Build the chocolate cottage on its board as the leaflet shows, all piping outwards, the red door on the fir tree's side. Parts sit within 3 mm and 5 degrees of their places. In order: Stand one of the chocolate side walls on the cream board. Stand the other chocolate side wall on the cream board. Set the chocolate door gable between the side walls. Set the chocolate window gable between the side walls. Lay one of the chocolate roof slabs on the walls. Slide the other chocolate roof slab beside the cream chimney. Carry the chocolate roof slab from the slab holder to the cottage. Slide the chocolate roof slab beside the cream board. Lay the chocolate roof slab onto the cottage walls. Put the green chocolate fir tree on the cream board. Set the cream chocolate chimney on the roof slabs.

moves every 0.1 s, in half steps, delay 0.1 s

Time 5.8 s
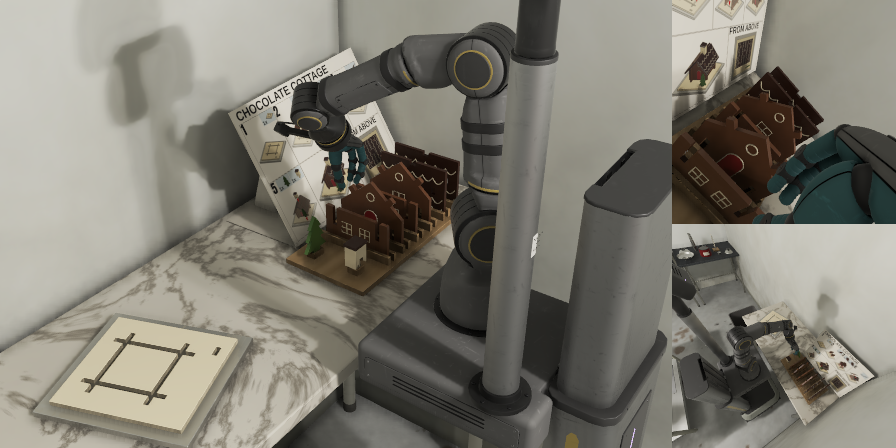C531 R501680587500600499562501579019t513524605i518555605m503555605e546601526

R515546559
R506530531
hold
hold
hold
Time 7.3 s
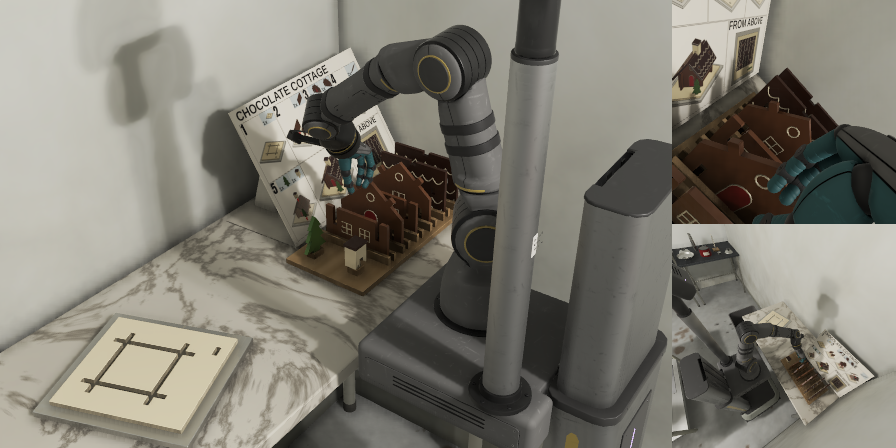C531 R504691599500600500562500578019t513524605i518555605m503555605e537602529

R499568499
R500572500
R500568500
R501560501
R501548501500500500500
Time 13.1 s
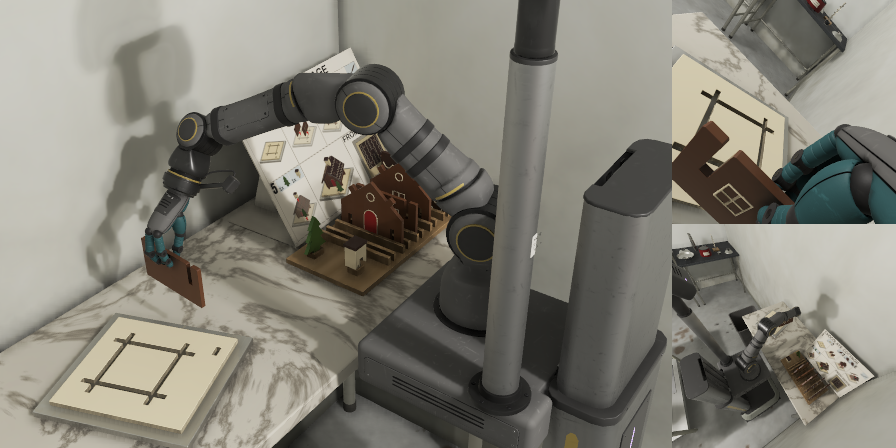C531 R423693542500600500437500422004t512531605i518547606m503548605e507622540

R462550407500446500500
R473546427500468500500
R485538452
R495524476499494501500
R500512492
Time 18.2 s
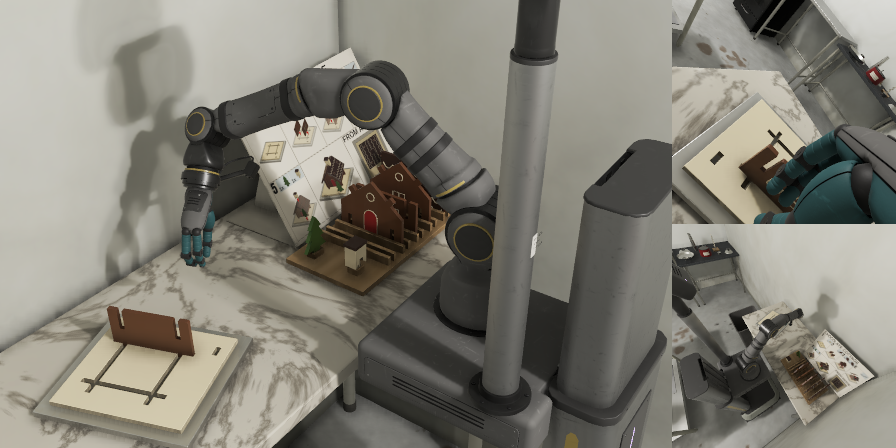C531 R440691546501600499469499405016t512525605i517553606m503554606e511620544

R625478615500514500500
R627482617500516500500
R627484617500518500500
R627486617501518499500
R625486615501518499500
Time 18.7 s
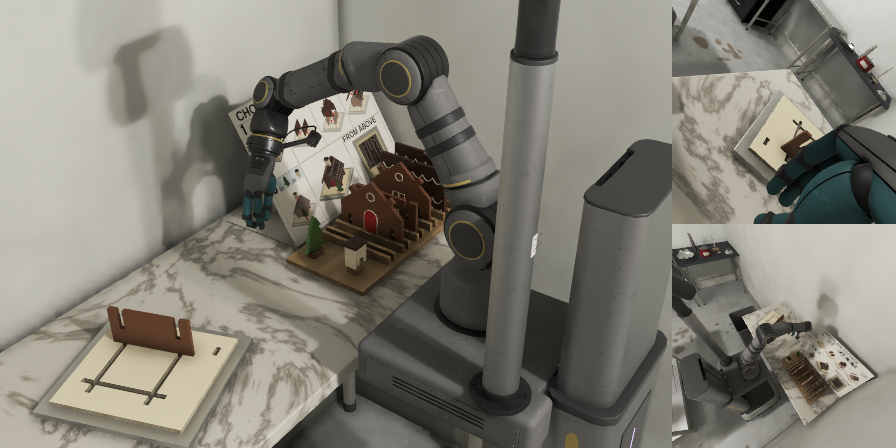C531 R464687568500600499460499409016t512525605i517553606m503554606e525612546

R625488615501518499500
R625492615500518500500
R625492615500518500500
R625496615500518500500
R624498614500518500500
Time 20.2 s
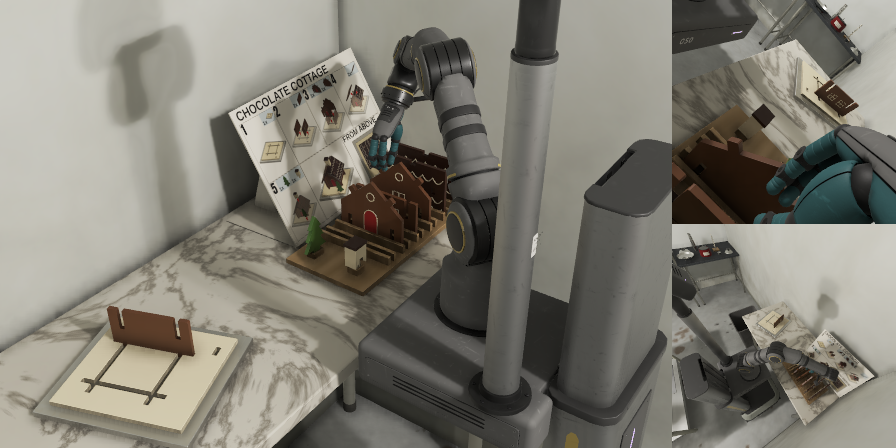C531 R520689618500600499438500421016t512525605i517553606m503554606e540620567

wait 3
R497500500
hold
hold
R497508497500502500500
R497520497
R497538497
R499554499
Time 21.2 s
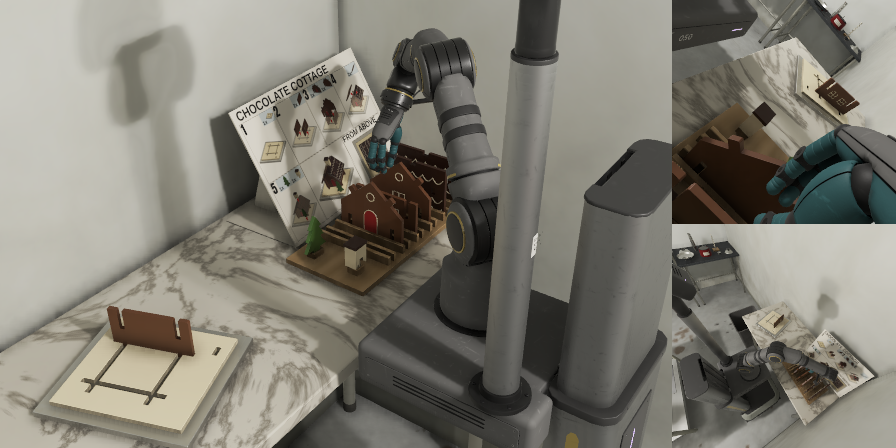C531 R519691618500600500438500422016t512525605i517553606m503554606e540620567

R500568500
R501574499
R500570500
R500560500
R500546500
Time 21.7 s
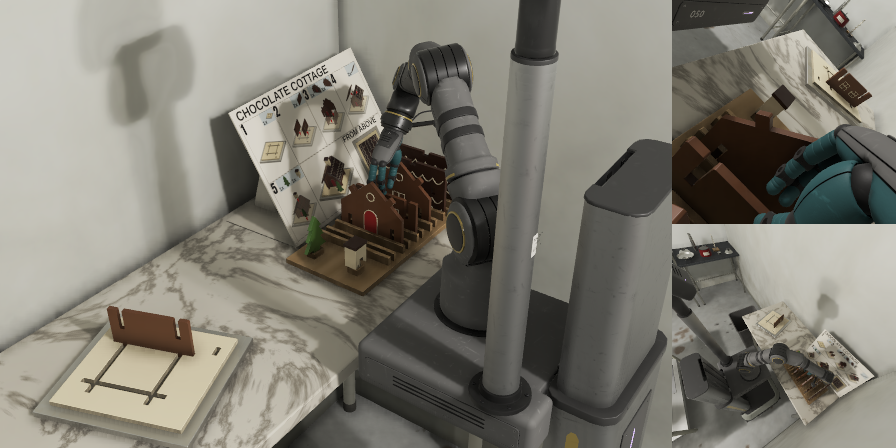C531 R519702618500600499438500422016t512525605i517553606m503554606e539623570

R500534500
R500520500
hold
hold
hold
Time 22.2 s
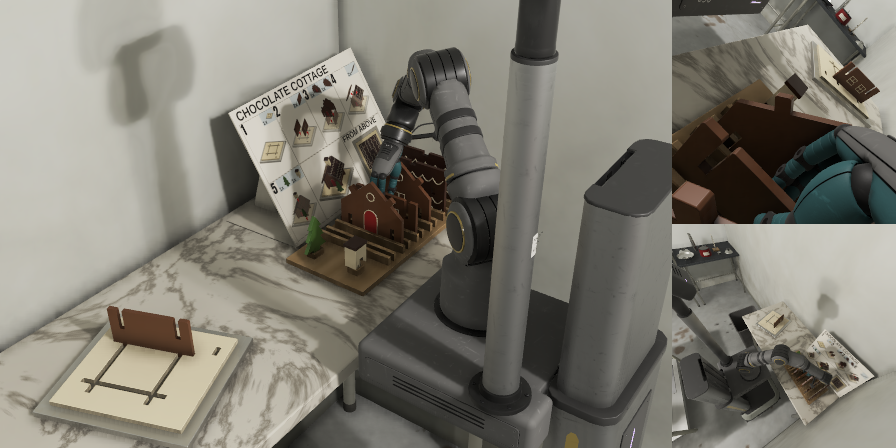C531 R519709618500600500438500422016t512525605i517553606m503554606e539626572

Rt501507500i500495500m500494500
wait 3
Rt500503499m500498499
Rt500505498i501498498
Rt500506497i501497498m501497498
Rt500507497i501496498m501496498
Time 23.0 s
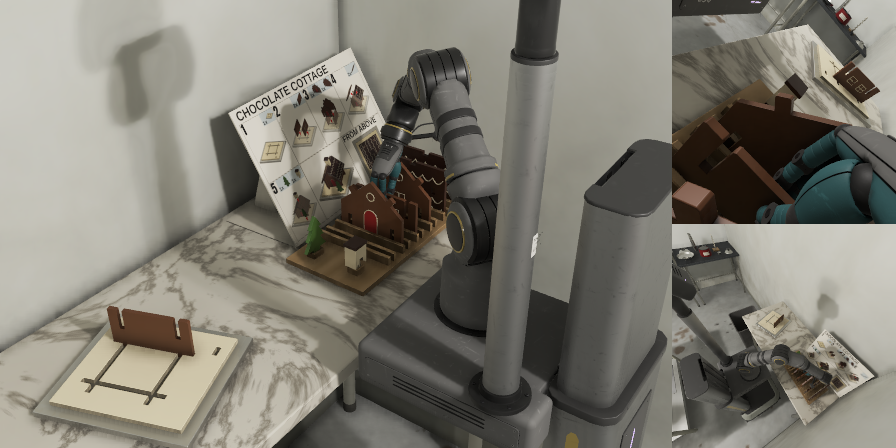C531 R519709618500600500438500422005t513531605i518549606m503549606e539626572

Ri500495499
Rt499508498m500496498
hold
hold
hold
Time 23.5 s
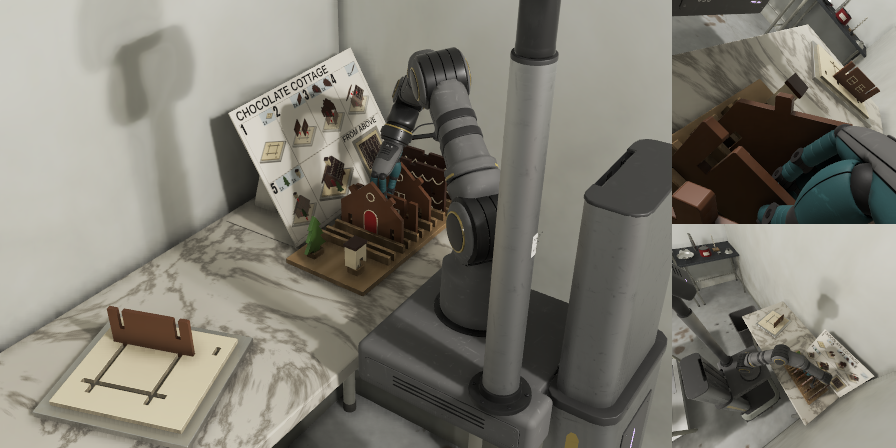C531 R519709618500600500438500422004t513531604i519548605m504548605e539626572

R500488500
R500472500
R500450500
R500428500
R500402500500496500500
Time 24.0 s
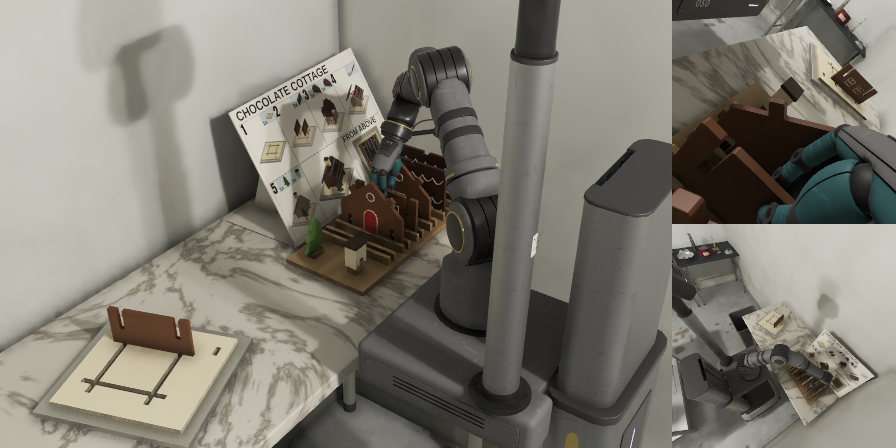C531 R519706618500600500438500422004t513531605i519548605m504548605e539625571

R497378497500494500500
R488360489500488500500
R474352475499484499500
R451366447499480499500
R426388421497480500500
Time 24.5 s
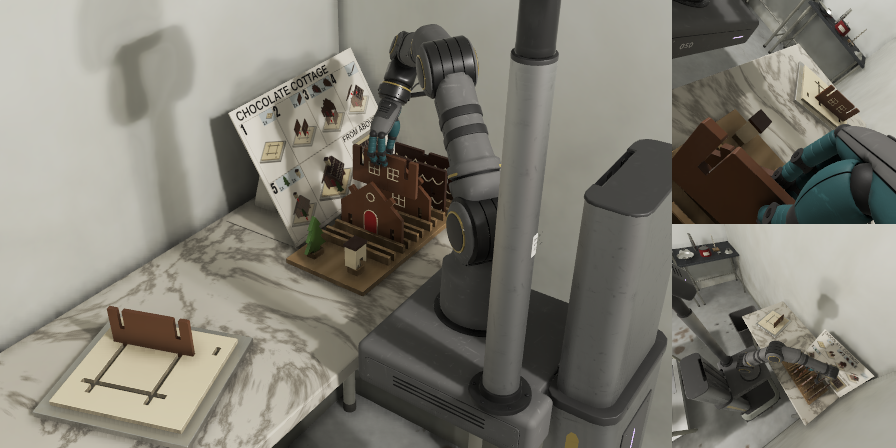C531 R518683617500600500442500419004t513531605i519548605m504548605e540618565

R406420398497478500500
R395444387497478500500
R388464380499478499500
R387478378499480499500
R386490376499480499500
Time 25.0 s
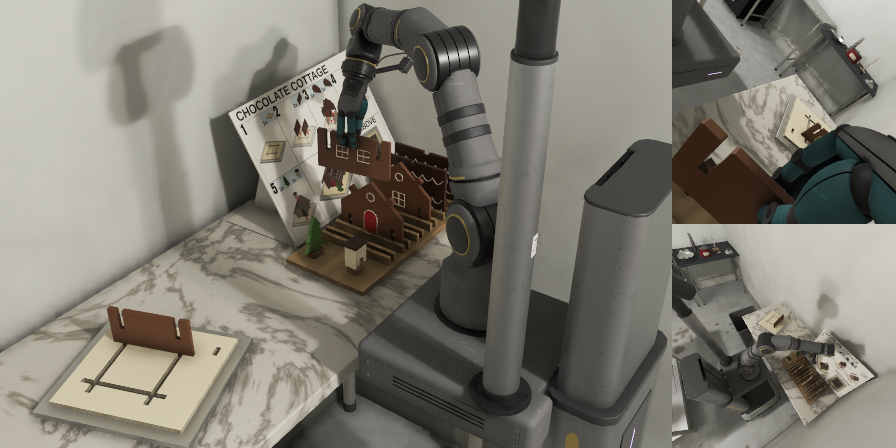C531 R501667599501600499454500411004t513531605i519548605m504548605e538609552

R385498375497480500500
R385506375497480500500
R386510376499482501500
R386516376
R387518378499492501500e464504474
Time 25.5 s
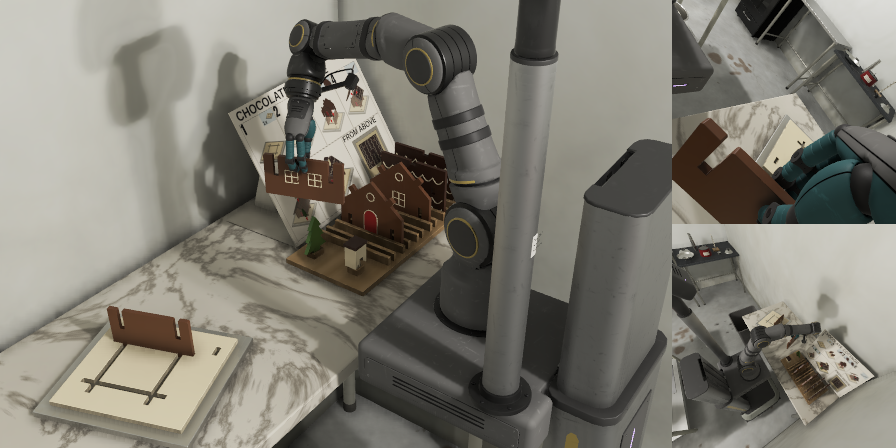C531 R478667574502600499466499406004t512531605i519548605m504548605e534607544

R387524378
R387528378
R386532379
R388534380
R388538380
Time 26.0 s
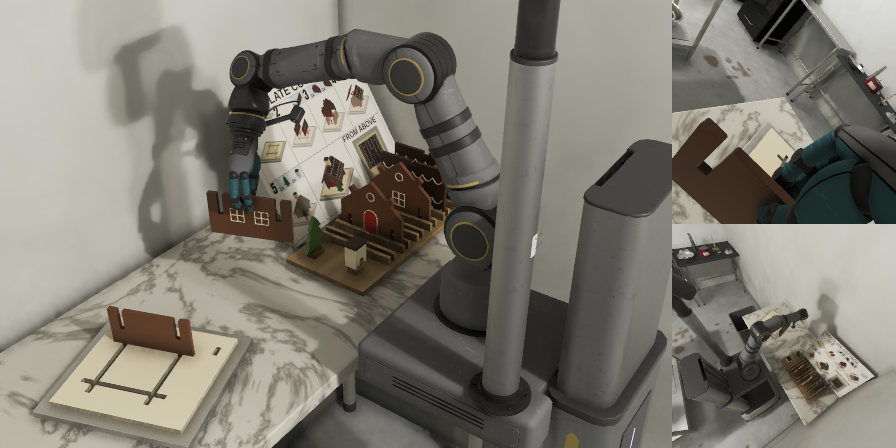C531 R455672551502600499470499405004t512531605i519548605m504548605e526609540

R389542382
R389546382
R390550383
R392556385
R393560386
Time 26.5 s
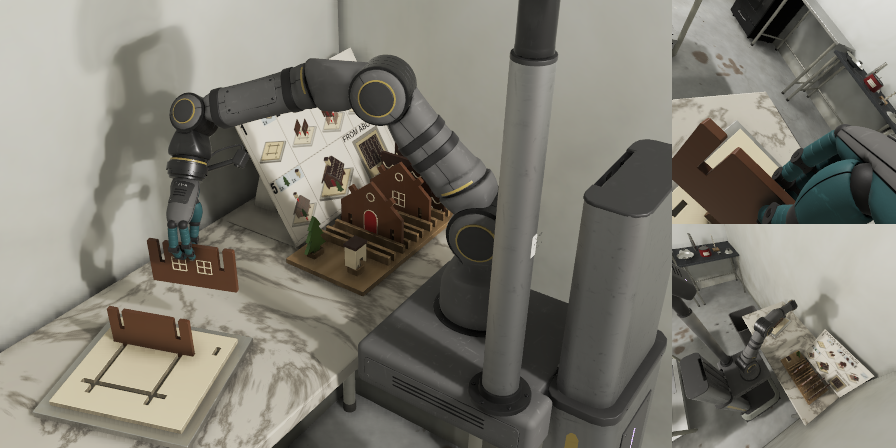C531 R433680527502600498470499405004t512531605i519548605m504548605e512617537

R395568387
R399576394
R413582408
R429584426
R454572453
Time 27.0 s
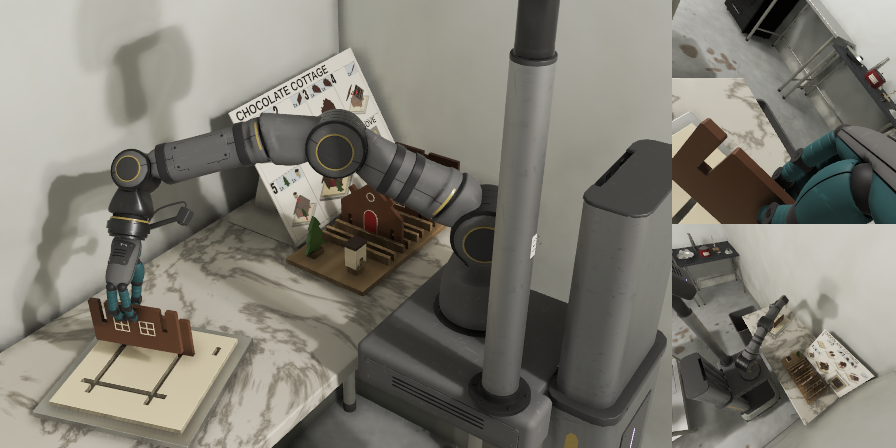C531 R413693505502600498470499405004t512531605i519548605m504548605e494636530

R473556476
R489534495
hold
hold
hold
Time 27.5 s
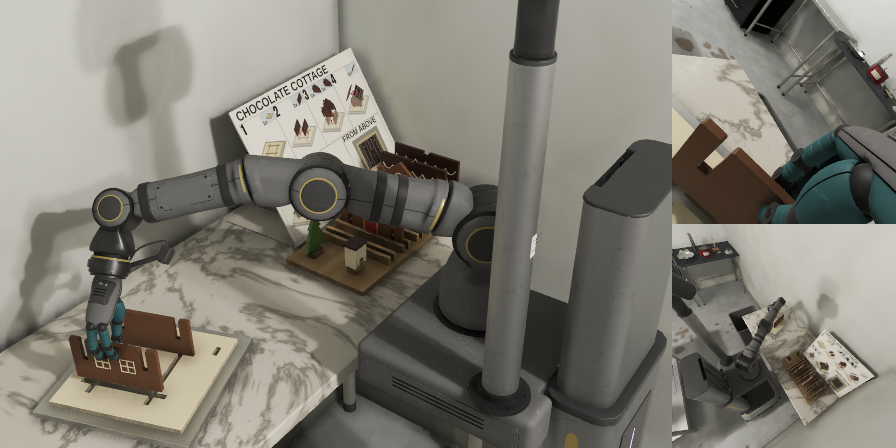C531 R407704499502600498470499405004t512531605i519548605m504548605e489649526

hold
hold
R501498501
hold
R503498503
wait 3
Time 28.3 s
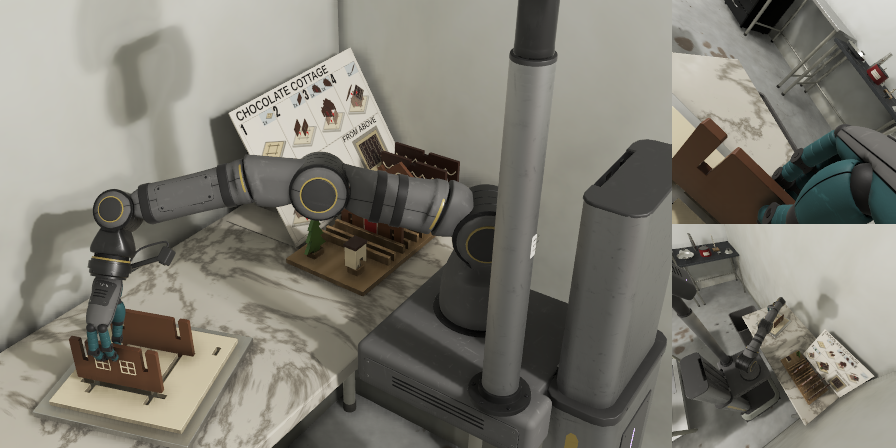C531 R407704499501600498470499405004t512531605i519548605m504548605e489649526

hold
R503502503501502499500
R503506503
R503510503500504497500
R503512503
R501514501
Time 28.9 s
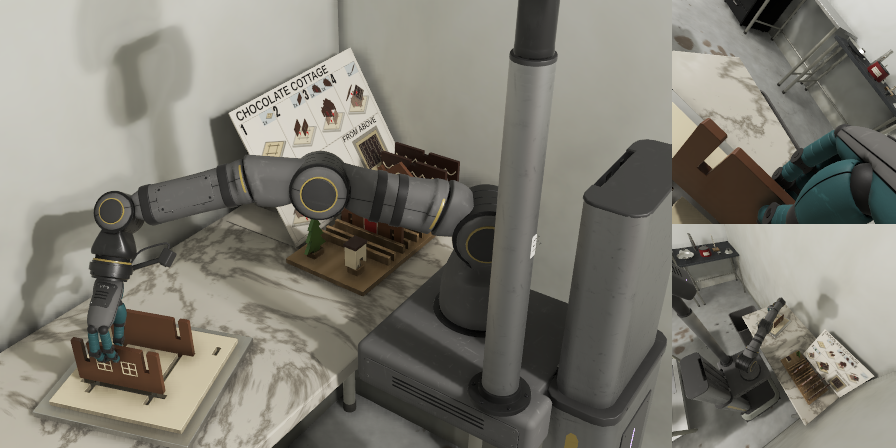C531 R407705500502600499469500405004t512531605i519548605m504548605e489648527

R501516501500500500500
R501516501
R501516501
hold
hold
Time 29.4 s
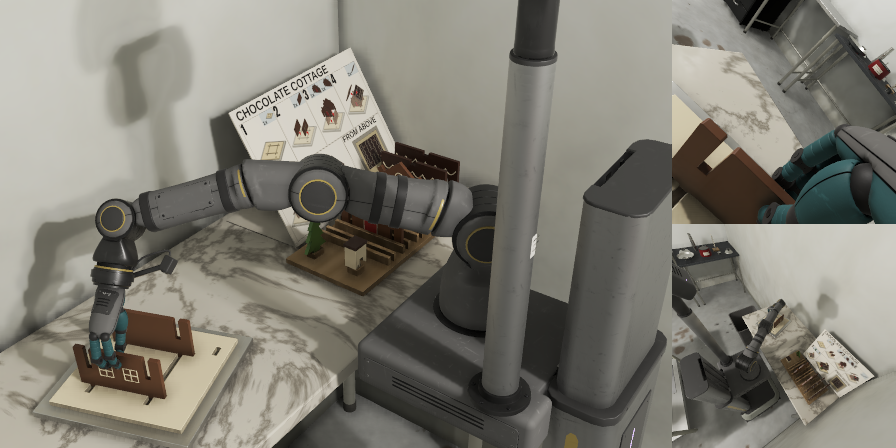C531 R407709500503600499468500405004t512531605i519548605m504548605e489650527

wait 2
Rt499500500i499500500m499500500
Rt501500500i500500501m500499500
Rt500499500i500501500m500501500
Rt500499500i501501500m501502500
R501500501t500498499i500502499
Rt500497500i500503500m500503500
Rt500495500i500505500m500504500
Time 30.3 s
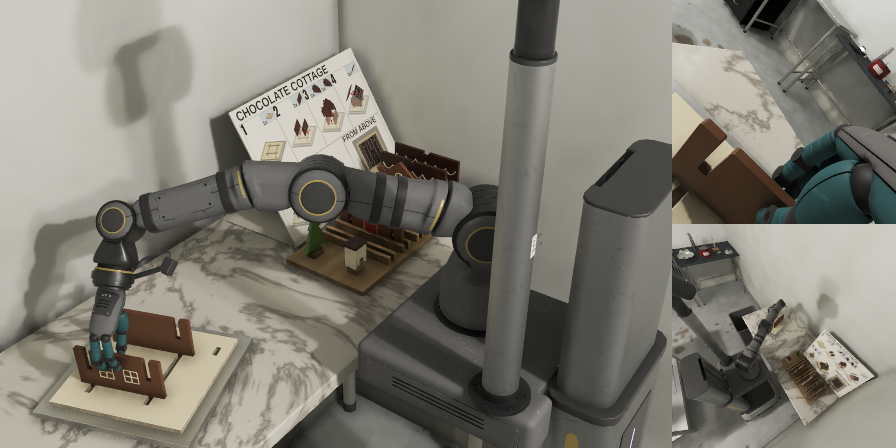C531 R407709500503600499468500405009t513529604i519550605m504550605e489650527

Ri499504500
hold
Rm499501500
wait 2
R501490501
R501478501
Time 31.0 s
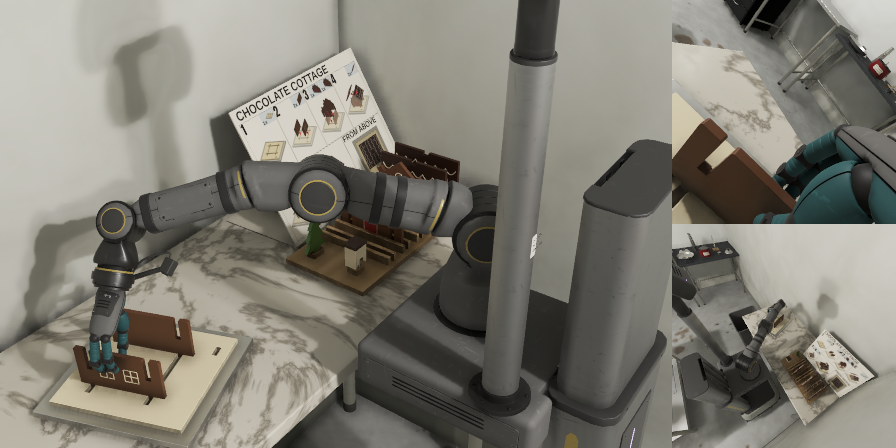C531 R407709500503600499468500405017t512524605i518554605m503554605e489650527

R501456504
R506430508
R523410525
R549398553
R575402578500510500500e574360535
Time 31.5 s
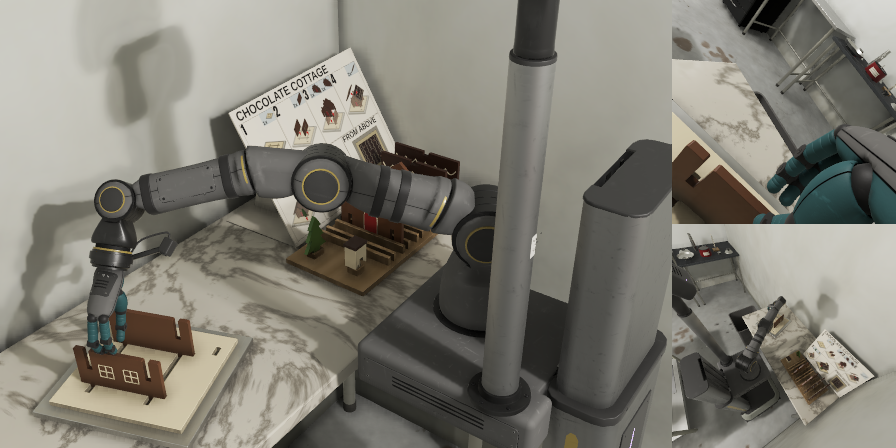C531 R408699501502600499468500405017t512524605i518554605m503554605e490645527

R592418597500526500500e600350535
R599438604500548500500
R598456603500568500500
R595468597500582500500
R588476590501590499500
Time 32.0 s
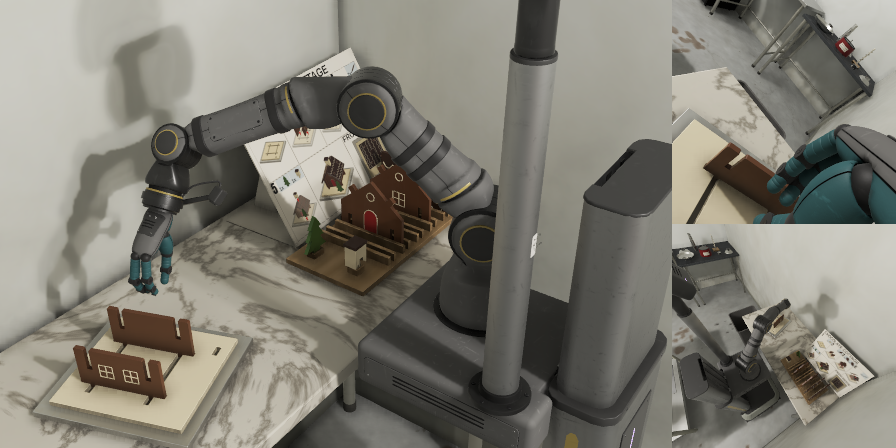C531 R425685519501600498445499416018t512524605i518554605m503554605e508618533

R585480588501594499500
R582484588500596497500
R582486588499596499500
R581490586500596500500
R579492585501594499500
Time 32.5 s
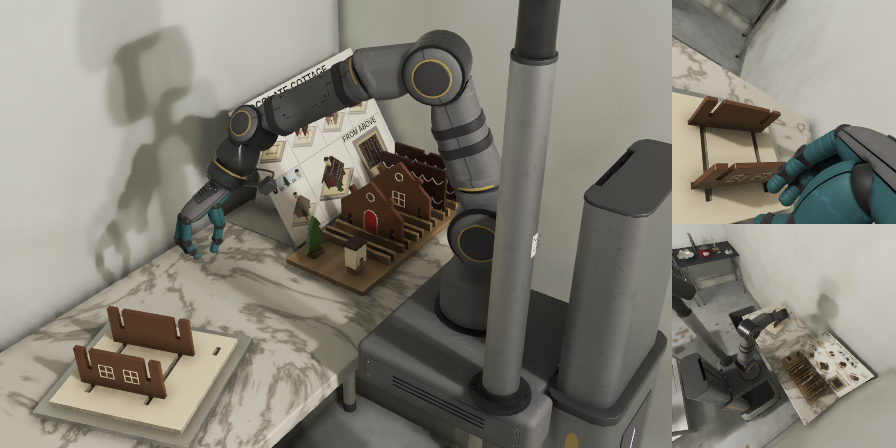C531 R442681536500600498406499465018t512524605i518554605m503554605e532604529

R578492581501590499500
R574494579501586499500
R569494575501582499500
R568496574501582499500
R566496572501582499500
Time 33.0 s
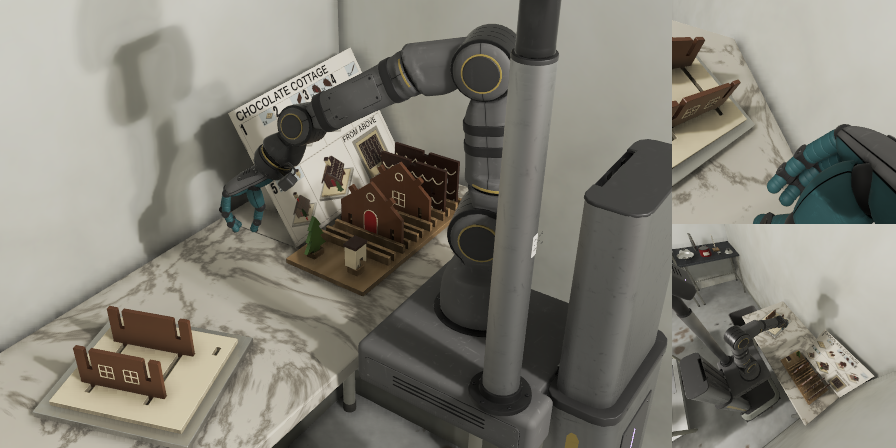C531 R457680551499600498403500525018t512524605i518554605m503554605e548600523

R566498575503584500500
R571498579503586500500
R574500582503590497500
R578500586503592497500
R578502589503596497500
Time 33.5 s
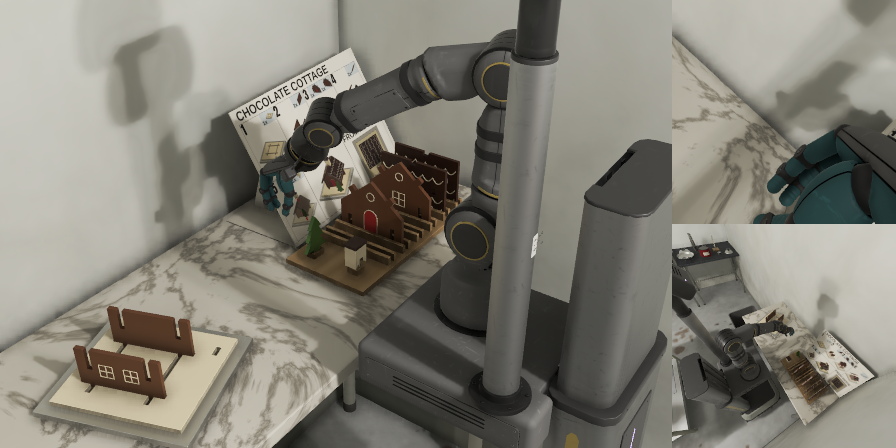C531 R471680565498600499432500573018t512524605i518554605m503554605e555600517

R578502589503596497500
R579504588501598499500
R579504588500598497500
R579506588500598497500
R579508588501596496500
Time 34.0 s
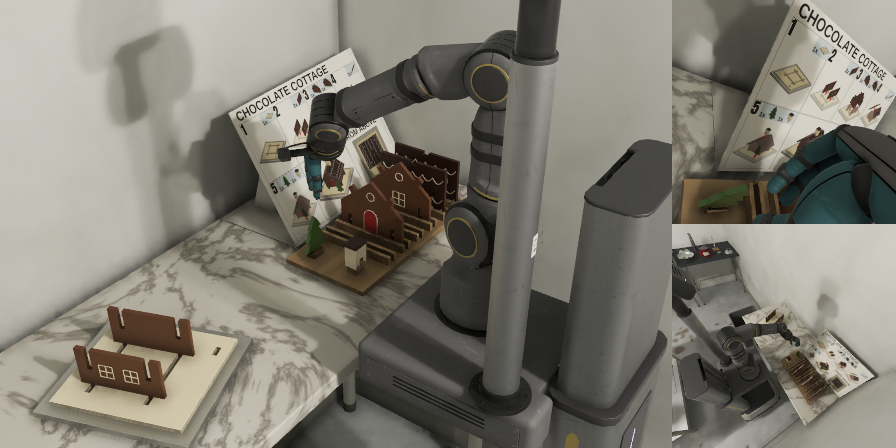C531 R487681582498600499490501600018t512524605i518554605m503554605e552600516

R581510592501596496500
R585514596501594496500
R587518597501582499500
R587522595501564499500
R575526581501544499500
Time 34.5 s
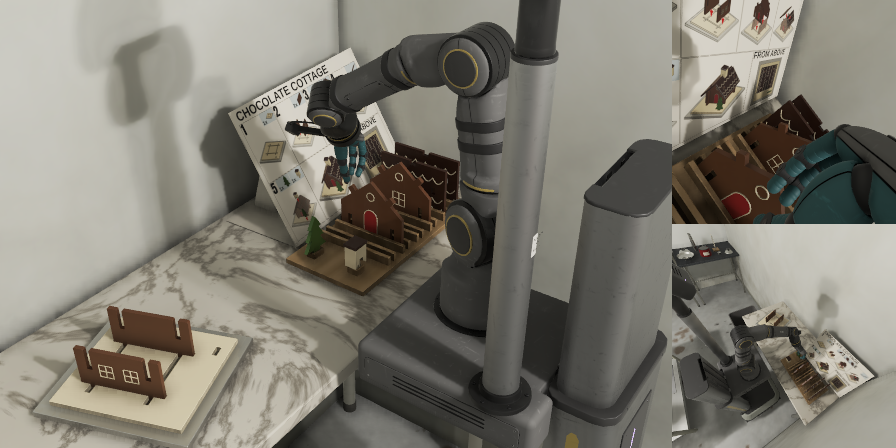C531 R503683599499600500550501587018t512524605i518554605m503554605e545601528

R555528556
R532526533
hold
hold
hold
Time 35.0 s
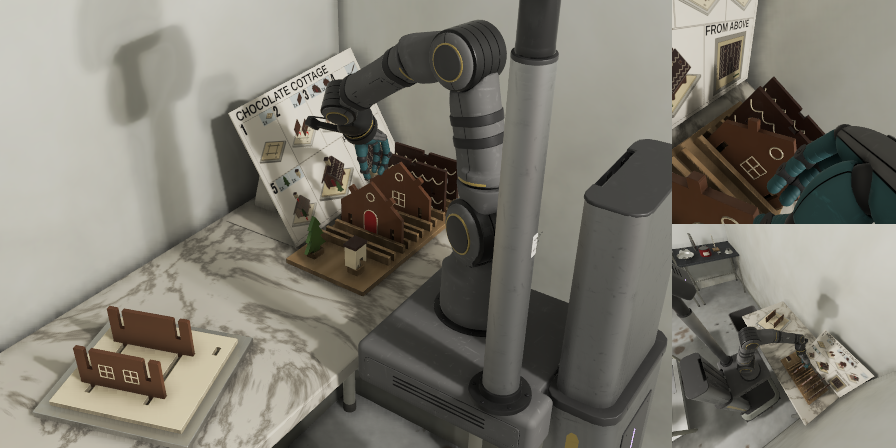C531 R512688608500600500562500578018t512524605i518554605m503554605e543602535

hold
hold
hold
R499500501
R496500501
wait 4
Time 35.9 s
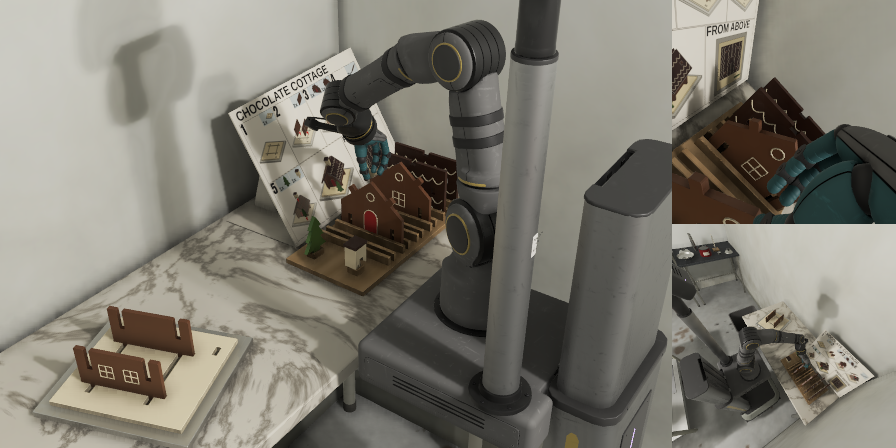C531 R512688608500600500562500579018t512524605i518554605m503554605e543602535

R501510501
R500524500
R500544500
R500562500
R500570500
R500568500
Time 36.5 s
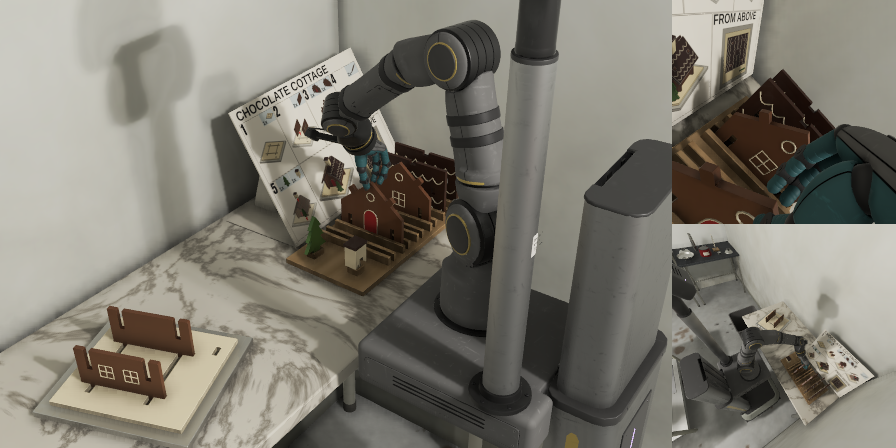C531 R512695608500600500562500579018t512524605i518554605m503554605e542603538

R500556500
R500540500
R501524501
hold
hold
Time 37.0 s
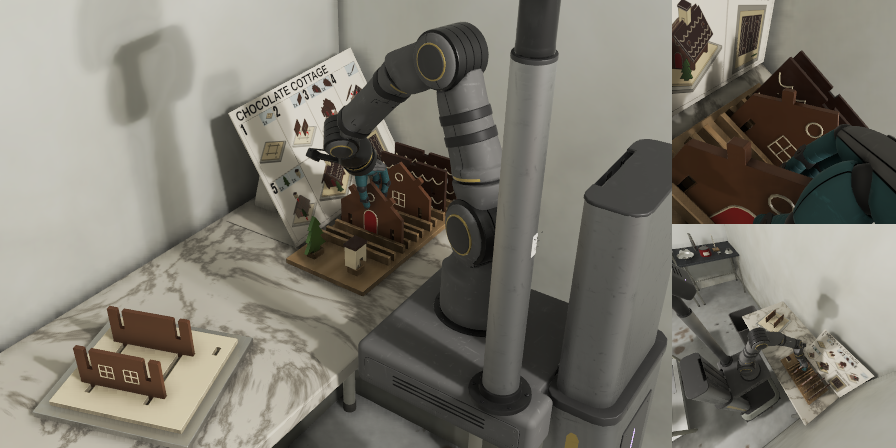C531 R512704608500600500562500579018t512524605i518554605m503554605e538605543

R500500500
hold
hold
Rt501508500i500494500m500494500
hold
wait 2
